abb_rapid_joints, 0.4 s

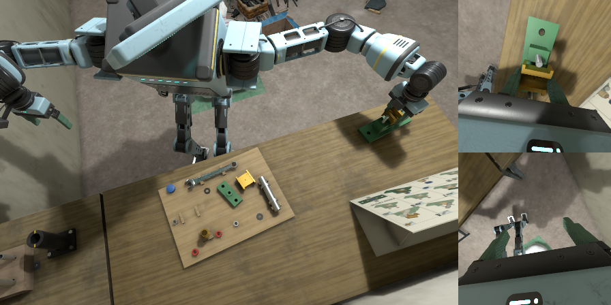R joints 140 77 -80 126 113 -111 54, 353 -355 247, 0 0 -100, 0 -100 0, 110. L joints 122 123 -89 72 88 -92 75, 89 804 87, 0 0 -100, 82 58 0, 51. Torso joints 380. Base. Camera 705 358 973, -40 -14 -91, -16 98 -8
T_ROB_R: MoveAbsJ [139.7,76.7,-79.6,126.3,112.9,-111.0,54.4], vmax, fine, tool0;
T_ROB_R: g_MoveTo 110.0;
T_ROB_L: MoveAbsJ [121.6,122.6,-89.3,72.4,88.0,-92.2,75.1], vmax, fine, tool0;
T_ROB_L: g_MoveTo 50.7;
Set_torso [380.4];
Set_base [0.0,0.0,0.0];

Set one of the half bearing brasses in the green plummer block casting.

T_ROB_R: MoveAbsJ [139.6,76.8,-79.6,126.3,112.9,-111.0,54.4], vmax, fine, tool0;
T_ROB_L: MoveAbsJ [121.9,122.7,-90.7,72.5,88.1,-91.1,75.1], vmax, fine, tool0;
T_ROB_L: g_MoveTo 41.6;
Set_base [0.0,0.2,0.0];
